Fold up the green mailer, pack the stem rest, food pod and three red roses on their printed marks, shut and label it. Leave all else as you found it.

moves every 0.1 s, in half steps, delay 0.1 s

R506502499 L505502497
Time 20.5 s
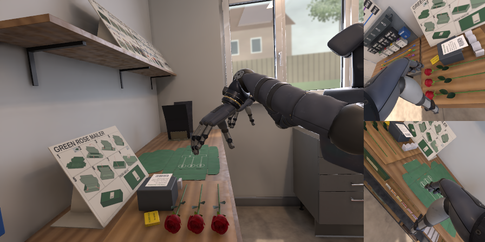C507 R574546525500600502402501483096t515488623i521606624m504606625r487607622l472604602e652552564 L519542410498600499598502519096t515512623i521394624m504394625r487393622l472396602e586521348

R504492500 L504496503
R503482501e468448512 L505484502e493492517
R503470501e470434511 L505470502e494478514
R507458501e470424511 L507460501e495468516
R507448501e462420513 L507452501e494464519
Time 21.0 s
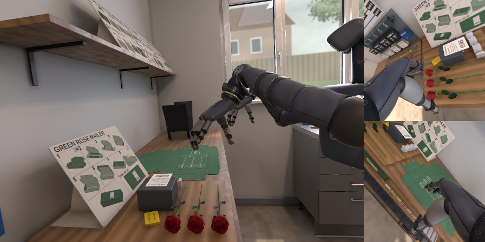C507 R574540525500600501402501482096t515488623i521606624m504606625r487607622l472604602e652546565 L519536411499600499598501519096t515512623i521394624m504394625r487393622l472396602e586515349

R504450500e462422513 L505454502e494466519
R504454500e465422511 L505458502e493468517
R504458500e470424511 L505462502e495468516
R506460499e470424511 L505462502e495468516
R506464499e470428511 L506464499e495472516
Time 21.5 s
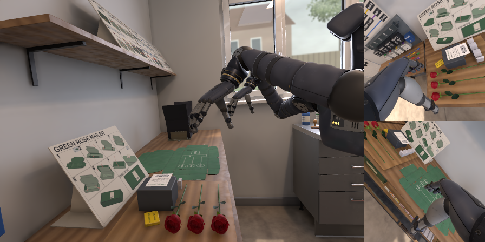C507 R574526525500600502402501483096t515488623i521606624m504606625r487607622l472604602e651535565 L519523411499600499598502519096t515512623i521394624m504394625r487393622l472396602e586503349

R504464500e467430510 L506466499e493474517
R504458500e465424511 L505462502e493470517
R505458502e468422512 L505462502e493470517
R505462502e468426512 L505466502e493474517
R504466500e469430510 L505470502e493476517
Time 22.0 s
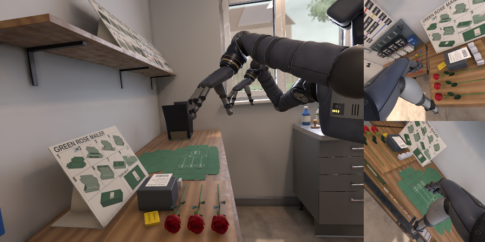C507 R574517525500600501402501483096t515488623i521606624m504606625r487607622l472604602e651525565 L519513411499600499598502519096t515512623i521394624m504394625r487393622l472396602e586493349

R504474500e473432509 L505478502e494478514
hold
hold
hold
hold
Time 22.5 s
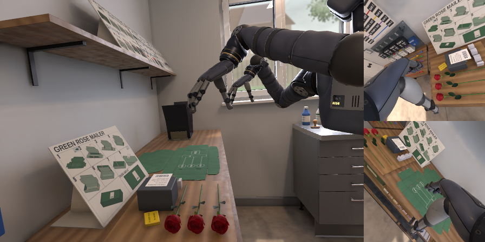C507 R574514525500600501402501482096t515488623i521606624m504606625r487607622l472604602e652521564 L519511411499600499598501519096t515512623i521394624m504394625r487393622l472396602e586489348

hold
R487520475500496500500 L527524470500504500500
R466544452500492500500 L549550438500508500500
R460552440500490500500e437450517 L555562424502508499500
R460552437499492503500 L553562420502508499500
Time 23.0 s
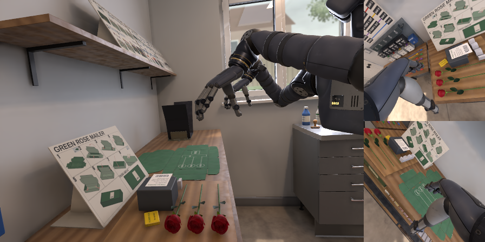C507 R567522518501600501402501478096t515488623i521606624m504606625r487607622l472604602e649519565 L527519401498600499599502514096t515512623i521394624m504394625r487393622l472396602e591497335

R459552438499492503500 L552562423501510497500
R460556442498490501500e422432514 L555560428501510497500
R461556448498490501500 L557558432501508497500
R463554451498492501500 L558558434499508498500e563534440
R469556449498492501500 L554558431500508500500e570528443
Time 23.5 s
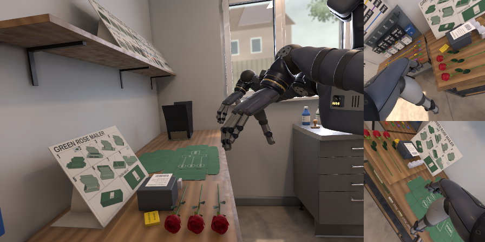C507 R554539500501600501405501469096t515488623i521606624m504606625r487607622l472604602e638510567 L543538378499600499600501505096t515512623i521394624m504394625r487393622l472396602e610507313

R474556446499492503500 L552560427502508499500
R477556444499490503500 L553560425501510497500
R478556449498490501500 L554560427499510498500
R477556451498492501500e373398460 L553560429500508500500
R477558451498492501500e365390444 L553560429500508500500
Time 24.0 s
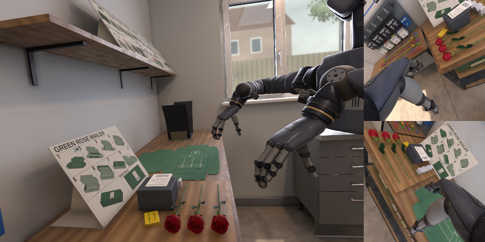C507 R546553486501600500408501462096t515488623i521606624m504606625r487607622l472604602e620495565 L555553360499600500600501497096t515512623i521394624m504394625r487393622l472396602e638511297

R475556452501492502500e360392427 L554560427500508500500
R478554453500492500500e366408417 L551556430502506499500
R490534472e401440432 L533536456502504499500
R501512493
L504502503
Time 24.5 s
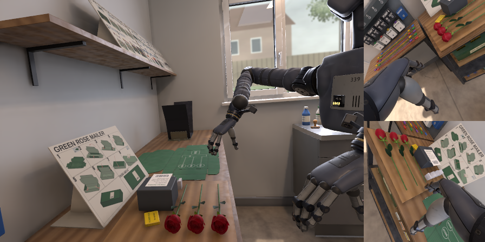C507 R541563476500600500410500457096t515488623i521606624m504606625r487607622l472604602e602481555 L565564346500600501600500492096t515512623i521394624m504394625r487393622l472396602e658507293

hold
hold
L503502496
R507502501 L503504494
R511504503 L506504495
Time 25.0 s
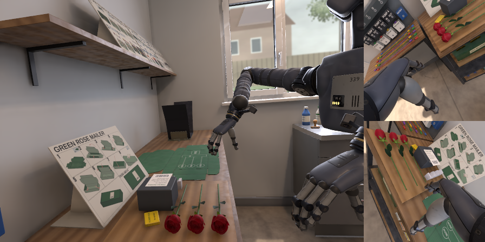C507 R541563476500600500410500457096t515488623i521606624m504606625r487607622l472604602e602481555 L564564346500600500600500492096t515512623i521394624m504394625r487393622l472396602e658507293

hold
hold
hold
hold
B500500499
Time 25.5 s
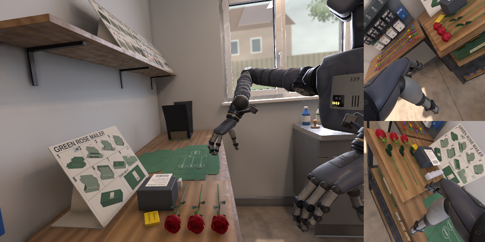C507 R541563476500600500410500457096t515488623i521606624m504606625r487607622l472604602e603481556 L565564346500600500600500492096t515512623i521394624m504394625r487393622l472396602e658507293

B500500495
B500500489
B500500482
B500500476
L500502500 B500500470
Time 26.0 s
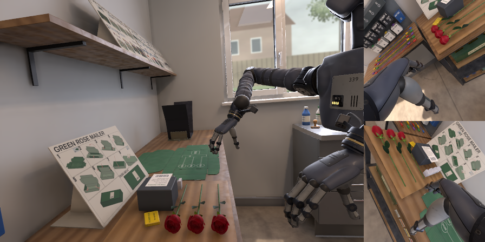C507 R544563483500600500407500462096t515488623i521606624m504606625r487607622l472604602e609481559 L561564352500600500599500487096t515512623i521394624m504394625r487393622l472396602e651507294

B500500464
B499500459
R500504504 B499500454
R497504504500500500500 L496504500 B500500448
B500500443
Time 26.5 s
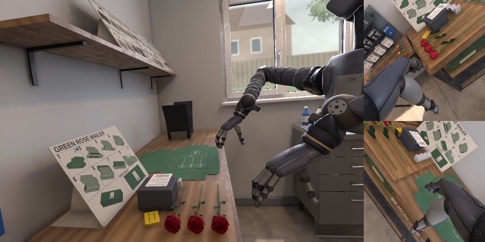C507 R559563506499600500402499480096t515488623i521606624m504606625r487607622l472604602e628480566 L550563374499600500595501468096t515512623i521394624m504394625r487393622l472396602e625509300

R485504501 B499500439
B500500434
L484510504 B499500427
L509500509 B499500424
B499499423
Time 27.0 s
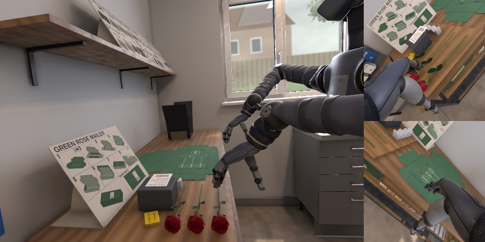C507 R571565531502600500400502503096t515488623i521606624m504606625r487607622l472604602e664480573 L532566405502600501585498447096t515512623i521394624m504394625r487393622l472396602e592509316

B500499421
B501499419
R511496487 B501499418
L495508494 B501499418
B501499417
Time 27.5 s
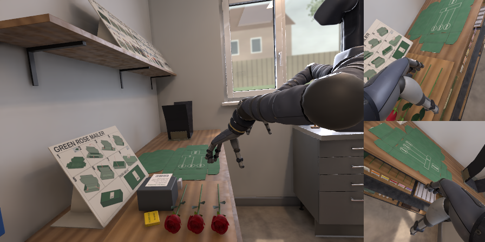C507 R613563557500600500407500537096t515488623i521606624m504606625r487607622l472604602e711482567 L534564451501600501562500421096t515512623i521394624m504394625r487393622l472396602e562507343

R515506508 B501499417
B500499417
R513502495 B500499418
B499498419
B499498422
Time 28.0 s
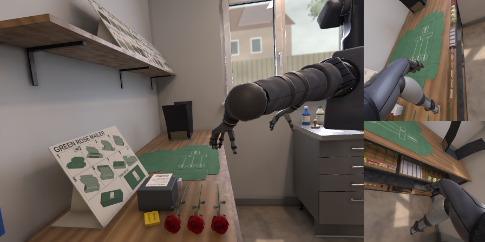C507 R652563568499600500422499562096t515488623i521606624m504606625r487607622l472604602e751482548 L546564490500600500537500407096t515512623i521394624m504394625r487393622l472396602e539508382

B499498424
B497498421
B496498421
R499504507 B497498424
B498497429
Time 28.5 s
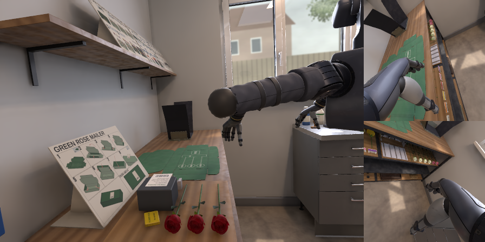C507 R694562564499600501443499582096t515488623i521606624m504606625r487607622l472604602e774480526 L569562521500600501508501400096t515512623i521394624m504394625r487393622l472396602e530509423

R489508522 B500497436
R490508519 L491512518 B501498445
B500498454
R503496492 B500498460
L500494487 B499498463
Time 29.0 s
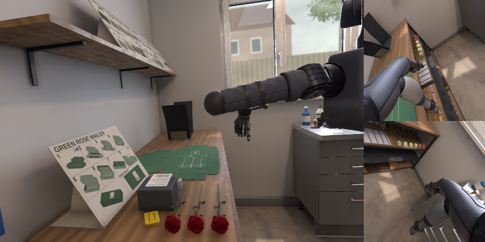C507 R716563562500600500459500591096t515488623i521606624m504606625r487607622l472604602e790479505 L585564541500600500490500400096t515512623i521394624m504394625r487393622l472396602e531510454

B499498469
R497502504 B499498475
B499497482
R498500501 L499500498 B499497489
B499497494
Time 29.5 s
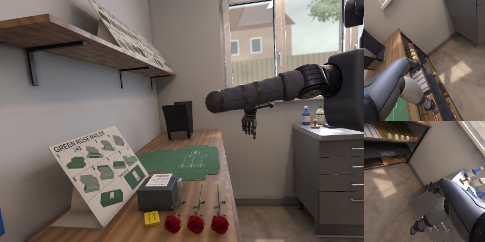C507 R727563557500600500467500594096t515488623i521606624m504606625r487607622l472604602e795479494 L595564548500600500481500402096t515512623i521394624m504394625r487393622l472396602e533510466

R499498498 B502497498
B510497500
B520498503
B530498510
B538499514
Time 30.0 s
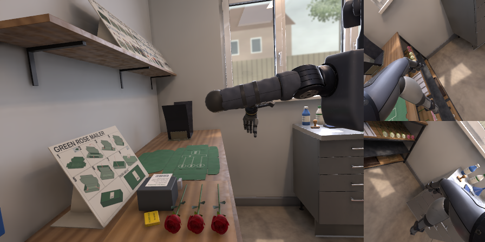C507 R730563566500600500470500595096t515488623i521606624m504606625r487607622l472604602e796479499 L597564560500600501479501402096t515512623i521394624m504394625r487393622l472396602e534510478

L498502505 B546499514
B553500513
B559500513
B563501512
B565502511
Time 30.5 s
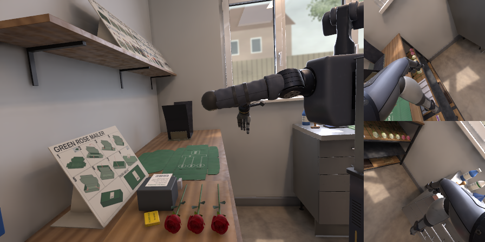C507 R727563594500600500469500595096t515488623i521606624m504606625r487607622l472604602e794479530 L595564588500600500479500402096t515512623i521394624m504394625r487393622l472396602e532510507

B567502509
B566502505
B565502505
B562502504
B557502502
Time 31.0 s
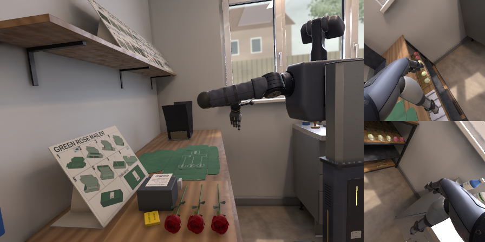C507 R724563632500600500468500595096t515488623i521606624m504606625r487607622l472604602e791479568 L591564623500600500481500402096t515512623i521394624m504394625r487393622l472396602e529510542

B551502501
B544502500
B536502499
B527502497
B518502496
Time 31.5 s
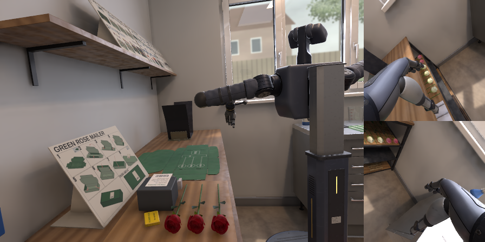C507 R721564656500600500467500595096t515488623i521606624m504606625r487607622l472604602e789479591 L589564647500600500481500402096t515512623i521394624m504394625r487393622l472396602e527510563

B508502496
B502502500
B500502508
B499502518
B499502526
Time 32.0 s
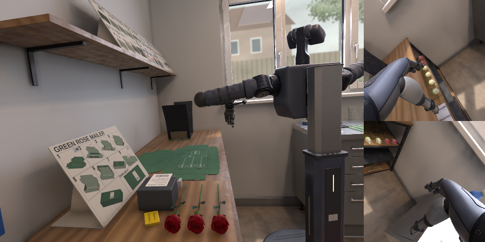C507 R719563657500600500466500594096t515488623i521606624m504606625r487607622l472604602e788479596 L587564646500600500483500401096t515512623i521394624m504394625r487393622l472396602e526510563

R496500502500498500500 L496502500 B500502533
B500502540
B500502546
B500502551
R498500501 B500502556
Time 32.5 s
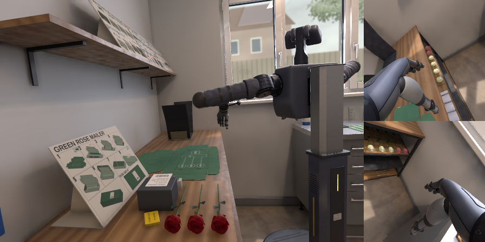C507 R698563665500600500450500587096t515488623i521606624m504606625r487607622l472604602e776479615 L569564632500600500499500400096t515512623i521394624m504394625r487393622l472396602e523510540

B500502562
B499502567
L499500498 B499502571
R499498498 B499502575
B499502578
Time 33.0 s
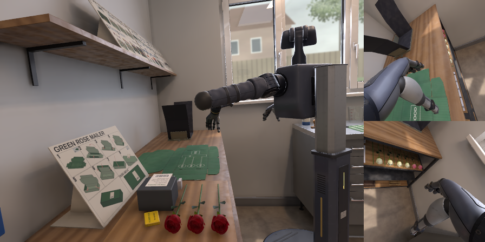C507 R662563669500600500429500571096t515488623i521606624m504606625r487607622l472604602e751479642 L547564604500600500525500403096t515512623i521394624m504394625r487393622l472396602e526510503

L499500498 B499502580
B500502581
B500502581
B499502581
B499502581
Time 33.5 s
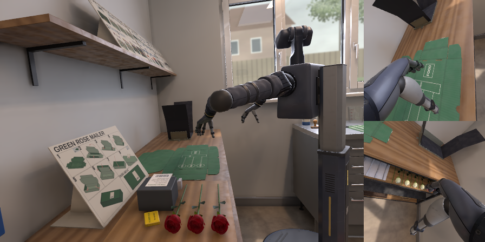C507 R619563662500600500411500545096t515488623i521606624m504606625r487607622l472604602e713479664 L530564564500600500554500416096t515512623i521394624m504394625r487393622l472396602e542510462

B499502580
B498502577
B498502574
R502500499 B498503572
B498503567
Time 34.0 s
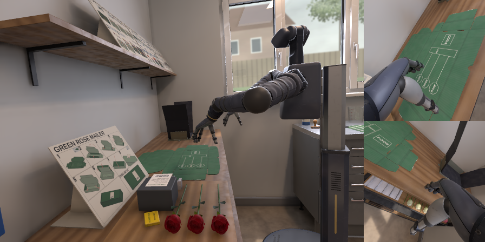C507 R583563644500600500402500517096t515488623i521606624m504606625r487607622l472604602e672479673 L527564524500600501576500435096t515512623i521394624m504394625r487393622l472396602e568510430

B498503562
L501498502 B498503557
B498503551
B498503546
R501500502 B498503539
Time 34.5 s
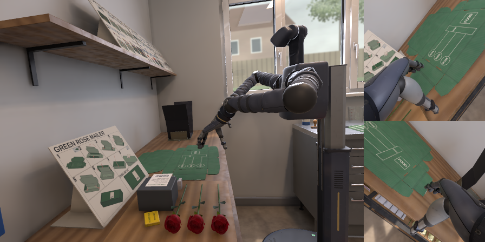C507 R562563625500600500400500496096t515488623i521606624m504606625r487607622l472604602e642479671 L532564495500600500588500453096t515512623i521394624m504394625r487393622l472396602e592510413

L499500503 B498503532
B498503525
R502500504 B499503518
B499503511
hold
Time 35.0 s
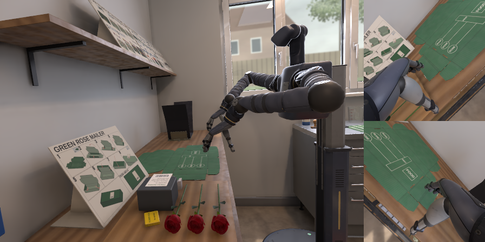C507 R555563616500600500401500487096t515488623i521606624m504606625r487607622l472604602e631479669 L536564484500600501592500461096t515512623i521394624m504394625r487393622l472396602e603510407

hold
L501500502
hold
hold
B500500500
Li499500500m500504500
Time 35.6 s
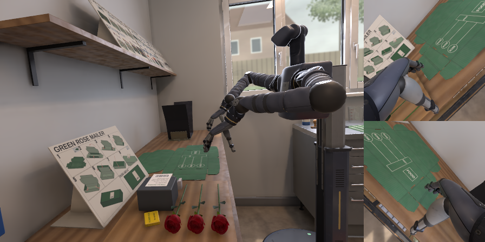C507 R555563616500600500401500487096t515488623i521606624m504606625r487607622l472604602e631479669 L536564484500600500592500461096t515512623i521394624m504394625r487393622l472396602e603510407

Li498500500m500524497r500516501l500505502
Li496500500m501551480r500544493l502529507
Li495500500m502555456r502562465l506558491
Lm502535456r503548448l507559463
Lm501512473r502520457l505533455
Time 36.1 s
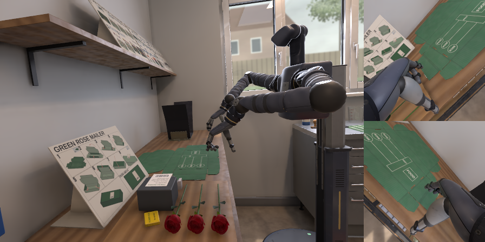C507 R555563616500600500401500487096t515488623i521606624m504606625r487607622l472604602e631479669 L536564484500600500592500461073t515512623i516395624m506454586r489457590l478454594e603510407

Lm500503492r501504480l501507468
Lm500501495r500501496l500499487
Lr500500498
Ri499500500m500496500 Lr500500496l500500497
Ri497500500m500476497r500484501l500495502 Lr500499497
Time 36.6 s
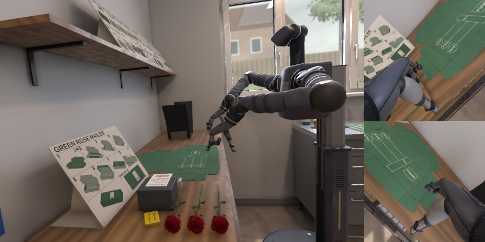C507 R555563616500600500401500487096t515488623i521606624m504604625r487606622l472604602e631479669 L536564484500600500592500461071t515512623i515396624m506456574r490460568l479461560e603510407

Ri496500500m501449480r500456492l502471507 Lr500500498l500500499
Ri495500500m502445456r502438465l506442491 Lr500500499
Rm502465456r503452448l507441463
Rm501487473r502478457l505467455
Rl501493468
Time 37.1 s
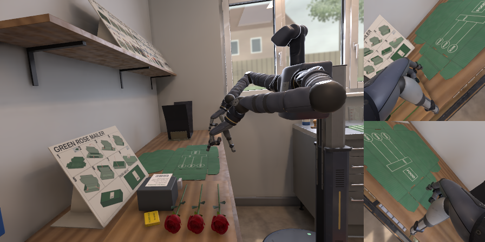C507 R555563616500600500401500487072t515488623i515605624m506545579r490540574l479538574e631479669 L536564484500600500592500461071t515512623i515396624m506456574r490460566l478461560e603510407

Rm500499495r500500495l500501489
Rt500501500i500496501r500501496l500500495 L498500501t500498501i500502501
R474504511501498497500t500510501i500484501e475476486 L473504505499502498500t500490501i500510501
R438510528500494496500t500512501i500483497e441454465 L436508511498506496500t500488501i500512501
R414516538502492495500t500514500i500486494r500500499 L410514513497510495500t500487501i500512497
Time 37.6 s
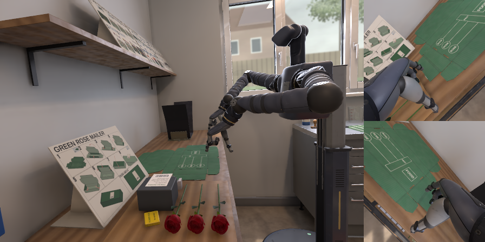C507 R547565620502600500401502484053t515498624i515588623m506544574r490541566l478539560e625474665 L527565486502600499591498458057t515503624i515408626m506456574r490460566l478461560e598512410

R409516541502492495500t500512494i501488483 L405516513497510495500i500511490
R411514542502492495500t500513486i500496492e428482454 L409512516498508496500t500496499i501512482
R416510542501492497500t500511484i500497492e441516470 L414508516498508496500t500499497i500506489
R427508534501492497500t501510493i500496497l501500499e460540489 L426508514496508497500t500495493i500503492
R441510529501494497500t499497503i500498497e470544495 L438508512497506499500t501490486
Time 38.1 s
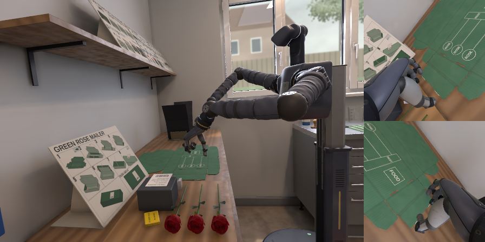C507 R525568629506600502403507478031t516515610i516579610m506544574r490540566l478539560e608473656 L505568489506600497587493451042t516495623i516421610m506456574r490460566l478461560e581517424

R449510527501494497500t500500498i500499498e463524481 L444508509499504498500t501486489i500504499r500500499
R453508522501494497500t500507496i501493499m500500498r500500499l500500499e453500462 L449506506499504498500t499500498i500500499
R459506517501496497500t501519492i502485496m500500497r500500497l500500497e448486448 L457506504497504499500t499499495
R466502513t500500499i500499499m500500501r500500501l500500501e455484449 L463506506497504499500t499495499i501506498m500500499r500500499l500500499
R480498508501498502500t500493499i499507500m500500502r500500501l500500501e472490467 L465504507500504500500t500501497i500499500m501500500r500500501l501500500
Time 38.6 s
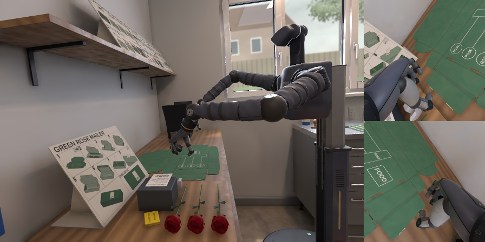C507 R513570635509600503404510474015t516526607i517568606m506543572r490540564l479539558e596475646 L492570491508600495585490448031t516485611i516423607m506456574r490460566l478461559e573518434

Rm500500502 L465502507500504500500t500498499i500502499m500500499r500500501
L475502504t500502495i499496500m500500501
L490500503i500498500
hold
L499500498500500500500
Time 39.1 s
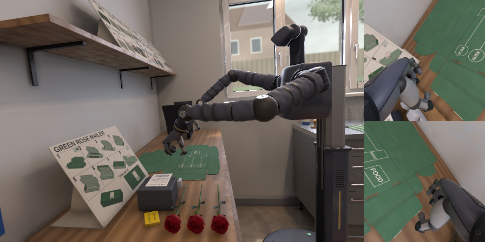C507 R512570636509600503404509473030t516515607i516578608m506544574r490540566l478539559e595474644 L486571492509599495584490446031t515485607i516422607m506456575r490460566l479461560e570518439

hold
R500500500
hold
hold
R498498501 L501498502
L499498503
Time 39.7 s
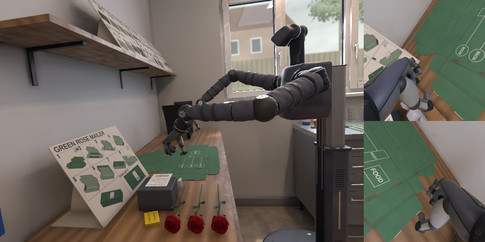C507 R512570636509600503404509473030t516515607i516578608m506544574r490540566l478539559e595474644 L486571492509599495583490446031t515485607i516422607m506456575r490460566l479461560e570518440

hold
hold
R500498500
hold
L496514500
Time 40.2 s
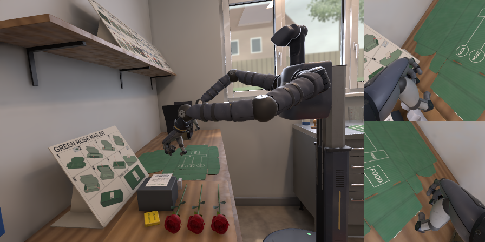C507 R512570636509600503404509473030t516515607i516578608m506544574r490540566l478539559e595474644 L486571493509599495583490446031t515485607i516422607m506456575r490460566l479461560e569518440

L488532499
L491528500
L496510500
hold
hold
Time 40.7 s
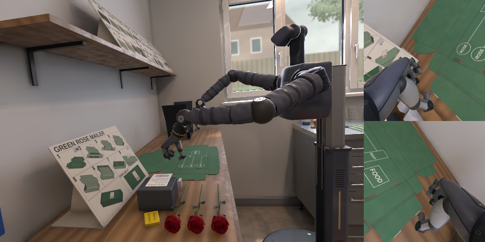C507 R512570636509600503404509473030t516515607i516578608m506544574r490540566l478539559e595474644 L484576493509599495583490446031t515485607i516422607m506456575r490460566l479461560e569520442

hold
hold
R501500502
R505498506
R515490519501502497500
R525484534
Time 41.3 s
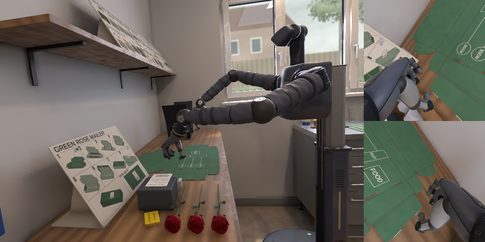C507 R513569638509600503404510474030t516515607i516578608m506544574r490540566l478539559e596473645 L484576493509599495583490446031t515485607i516422607m506456575r490460566l479461560e569520442

R538478546503502496500
R549474555502502495500e549484538
R562472562501504493500e564488548
R574472568502506490500e573488550
R584474566502504490500e582492549
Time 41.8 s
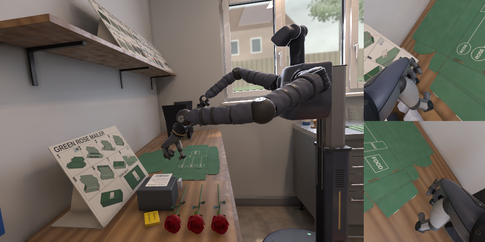C507 R526563651514599504404514476030t516515607i516578608m506544574r490540566l478539559e611469656 L484575493509599495583490446031t515485607i516422607m506456575r490460566l479461560e569520442

R592478560500504491500e591500549
R597486551497504490500e598510548
R598494541497502490500e598524546
R596502529497502490500e600538540
R589508514496500493500e596550533
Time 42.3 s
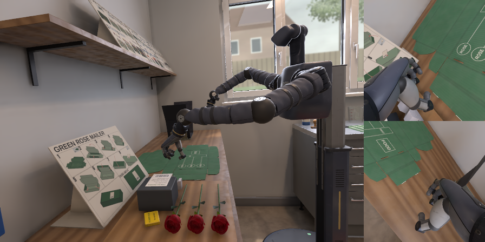C507 R555559666522597502405522479030t516515607i516578608m506544574r490540566l478539559e638474670 L484575493509599495583490446031t515485607i516422607m506456575r490460566l479461560e569520442

R579514499497498495500e591564527
R564518484496496497500e578576520
R551520473497496499500e567584512
R536520465498496501500e553588506
R523518461499494503500e538588496
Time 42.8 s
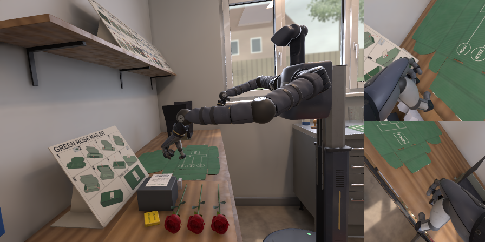C507 R570564662523597500405522476030t516515607i516578608m506544574r490540566l478539559e660496674 L484575493509599495583490446031t515485607i516422607m506456575r490460566l479461560e569520442

R511512456501494506500e526586493
R498508454502496508500e515582490
R494504458502496508500e507576487
R489498461500496509500e500566487
R488496464500498509500e495554487
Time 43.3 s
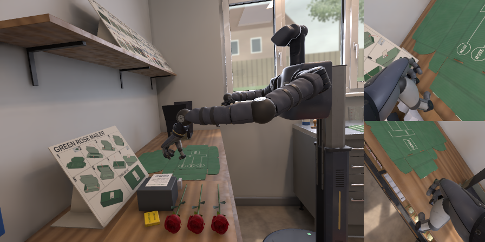C507 R571566651516599502405516472030t516515607i516578608m506544574r490540566l478539559e663518672 L484575493509599495583490446031t515485607i516422607m506456575r490460566l479461560e569520442

R489494470502498508500e494546488
R491494478501498506500e492536489
R493498486500500504500e494522492
R496500493501500502500e499506498
Re500502500
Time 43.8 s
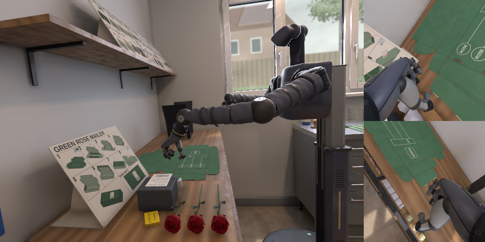C507 R568565644510599503405511471030t516515607i516578608m506544574r490540566l478539559e662526669 L484575493509599495583490446031t515485607i516422607m506456575r490460566l479461560e569520442

hold
hold
R468508499e466520495
R434516494e431546484
R414520491e415556475
